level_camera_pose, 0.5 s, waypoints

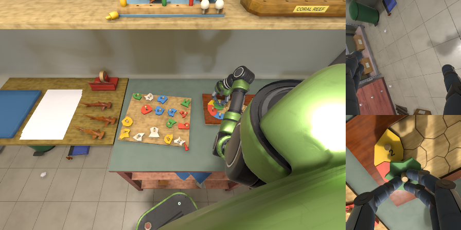R 277 728 583, 5 100 -2, 90 -5 -42, 3, tips 0 -10 146, 12 13 146, -12 7 146. L -530 816 -217, -43 80 43, 68 60 -42, 126, tips 0 75 145, 12 -74 147, -12 -74 147. Base. Head -32 56. Camera 819, 0 83 56, 100 0 0
R569682396505600498590495458003t500500500i500500500m500500500 L368704196457580543568560458126t500500500i500500500m500500500 B500500500 E500500

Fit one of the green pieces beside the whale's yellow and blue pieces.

R577690395505600498590494456000t500502499i500498499
